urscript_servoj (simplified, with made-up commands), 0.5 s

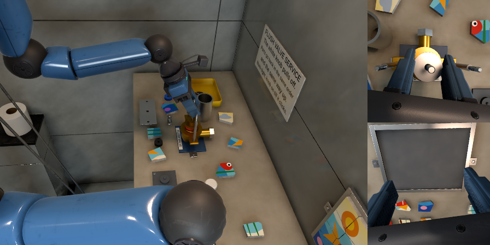R joints 24 -11 125 0 -114 -24, 327 -324 198, 0 0 -100, 0 100 0, 94. L joints -5 -5 103 6 -69 167, 513 154 141, 48 -15 -87, -30 -96 0, 38. Torso joints 827. Base. Camera 253 -473 722, 25 68 -69, 96 -29 6
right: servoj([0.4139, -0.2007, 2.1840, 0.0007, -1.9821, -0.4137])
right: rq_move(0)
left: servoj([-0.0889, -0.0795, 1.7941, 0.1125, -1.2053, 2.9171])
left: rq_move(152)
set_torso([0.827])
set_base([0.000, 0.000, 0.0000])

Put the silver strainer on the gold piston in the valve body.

left: servoj([-0.0897, -0.0795, 1.6902, 0.1176, -1.1006, 2.9051])
left: rq_move(119)
set_base([0.000, 0.000, 0.0001])
